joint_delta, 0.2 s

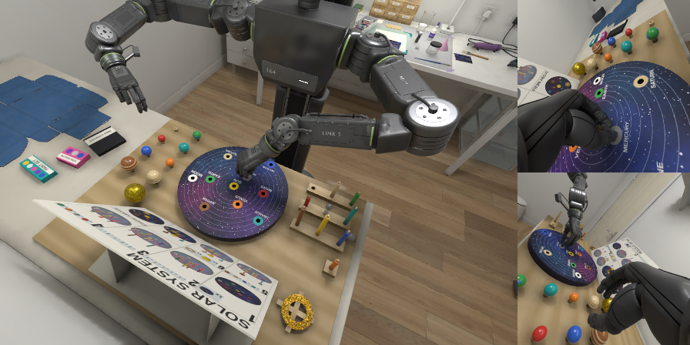R joints 56 89 -57 103 138 -56 -65, 453 -337 1011, 15 29 -95, 43 84 33, 30, tips 13 18 104, 20 60 105, 5 61 105, -8 34 55, -18 33 50. L joints 93 39 -110 123 53 -43 48, 434 17 900, 1 -2 -100, -60 80 -2, 4, tips 13 -31 105, 17 -49 105, 2 -48 106, -8 -33 56, -18 -33 50. Torso joints 698. Base. Camera 847 221 1488, -57 -23 -79, -45 89 6

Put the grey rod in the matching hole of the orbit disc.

R500500500500500500500500t500500500i501500501m500500500r500500500l500500501 L499500500499499501500501t499500500m500501500r500500500l500500500 B500500500
